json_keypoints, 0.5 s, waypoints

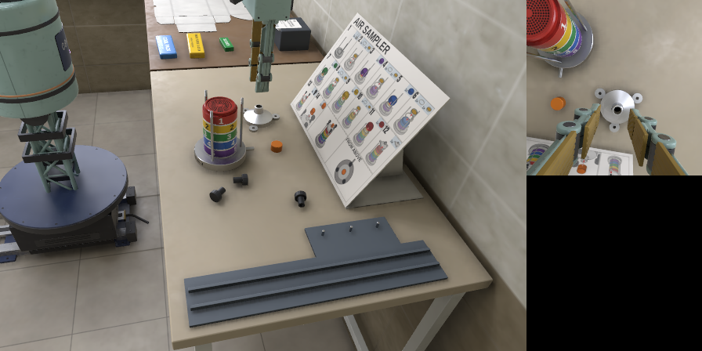R 669 -458 133, -2 0 -100, -4 100 0, 45. Base. Camera 430 -1359 632, 22 72 -66, 97 -23 7
{"arm": {"points": [670.7, -457.2, 253.4, 670.1, -490.3, 133.6, 667.6, -425.2, 133.3]}, "base": [0.0, 0.0, 0.000]}

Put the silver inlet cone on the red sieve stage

{"arm": {"points": [675.8, -450.8, 174.1, 677.3, -483.0, 54.0, 674.2, -417.9, 54.2]}, "base": [-0.1, 0.0, 0.000]}
